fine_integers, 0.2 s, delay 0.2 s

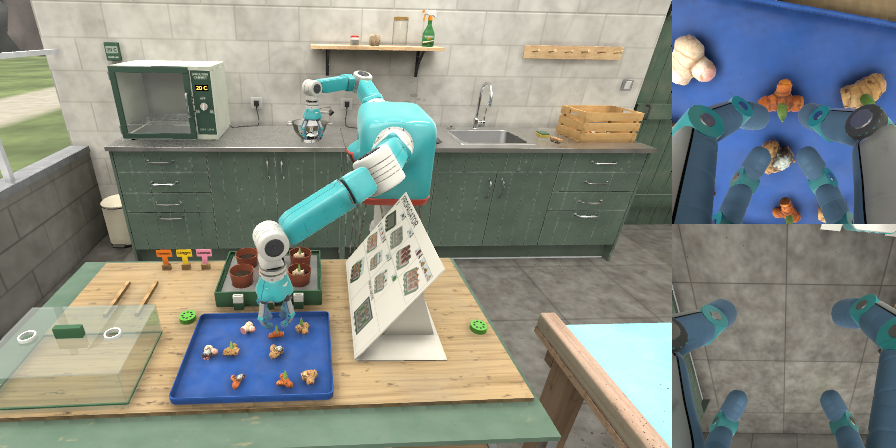R 326 -394 246, 0 -1 -100, 64 77 0, 80, tips 0 -46 123, 46 0 123, 0 47 123, -47 0 123. L 332 708 74, -1 -1 -100, -53 -85 1, 30, tips 0 22 124, 22 0 123, 0 -22 124, -21 0 123. Base. Camera 187 1436 692, 1 -90 -45, -100 -2 2
32612,-39435,24572,10760,29497,-85,7960,0,-4648,12305,4648,0,12290,0,4652,12315,-4653,0,12309,33241,70815,7430,30137,-8597,-66,3044,0,2187,12363,2181,0,12278,0,-2198,12357,-2148,0,12313,0,0,0

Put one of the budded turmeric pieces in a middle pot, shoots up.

32626,-39438,24557,10759,29501,-85,7954,0,-4696,12303,4680,0,12291,0,4623,12308,-4627,0,12301,33432,70655,4368,30260,-8109,-87,1601,0,1387,12300,1653,0,12284,0,-1450,12306,-1508,0,12321,-21,1,1
